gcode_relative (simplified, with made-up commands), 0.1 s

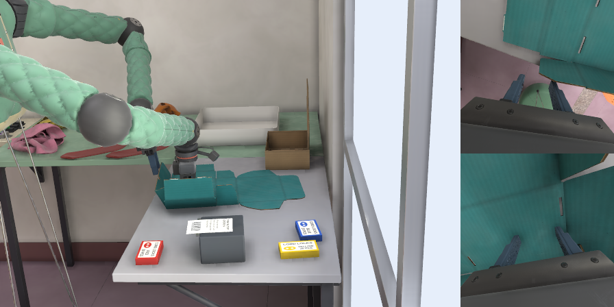R 660 -9 15, 0 0 -100, 6 -100 0, 70. L 524 221 28, 16 1 -99, 6 -100 0, 50. Base. Camera 861 -1735 736, -4 95 -32, 100 2 -5

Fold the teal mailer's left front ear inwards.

T1 G91 G1 X0.0 Y0.0 Z0.0 A0.0 B0.0 C0.0 S70.3
T2 G91 G1 X15.1 Y4.7 Z-1.7
